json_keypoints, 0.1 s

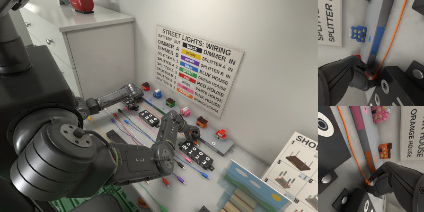R 615 -79 13, 9 -58 -81, 99 15 0, 1, tips 13 30 104, 14 50 105, 5 37 57, -8 33 51, -18 33 46. L 543 406 14, -9 58 -81, -99 -15 0, 1, tips 13 -30 104, 13 -50 105, 5 -37 59, -8 -34 52, -17 -33 47. Base. Camera 101 -437 701, 48 63 -62, 82 -57 5
{"right": {"points": [604.6, -8.8, 109.7, 604.7, -80.5, 12.8, 625.0, -77.4, 12.8], "thumb": [12.6, 30.2, 104.1], "index": [13.5, 50.1, 104.9], "middle": [5.3, 36.6, 57.1], "ring": [-8.2, 33.5, 51.3], "little": [-17.6, 33.3, 46.5]}, "left": {"points": [553.8, 335.8, 110.7, 533.1, 404.1, 13.6, 553.8, 407.1, 13.6], "thumb": [12.9, -29.7, 104.1], "index": [13.4, -49.7, 105.0], "middle": [5.4, -36.7, 59.1], "ring": [-8.3, -33.5, 52.2], "little": [-17.4, -33.0, 47.4]}, "base": [0.0, 0.0, 0.000]}

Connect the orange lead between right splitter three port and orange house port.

{"right": {"points": [605.1, -8.8, 114.8, 605.4, -80.5, 18.0, 625.2, -77.5, 17.9], "thumb": [14.1, 39.6, 100.9], "index": [14.9, 40.4, 101.5], "middle": [5.3, 36.6, 54.3], "ring": [-8.2, 33.5, 49.6], "little": [-17.4, 33.2, 45.4]}, "left": {"points": [554.1, 335.7, 113.6, 533.9, 404.0, 16.5, 553.6, 406.9, 16.5], "thumb": [13.8, -39.3, 101.1], "index": [15.1, -41.4, 102.3], "middle": [5.4, -36.6, 57.3], "ring": [-8.3, -33.5, 50.2], "little": [-17.4, -33.0, 45.5]}, "base": [-0.2, 0.1, 0.000]}
